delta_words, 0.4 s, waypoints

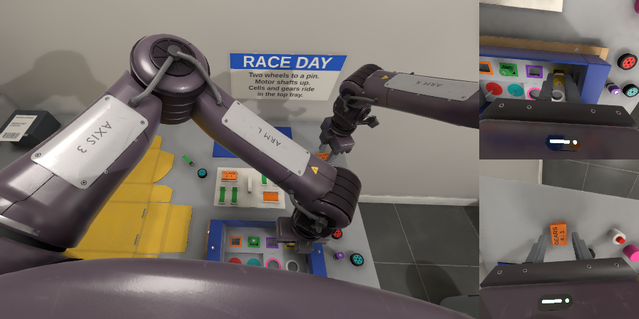R 288 607 416, 0 100 0, 19 0 -98, 45. L 138 595 132, 0 100 0, 100 0 -4, 19. Base. Head 7 57. Camera 642, 0 84 54, 100 0 0

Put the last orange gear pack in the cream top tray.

R down 15 tipaway 0 L down 11 away 1 tipaway 0 close 19 B500500500
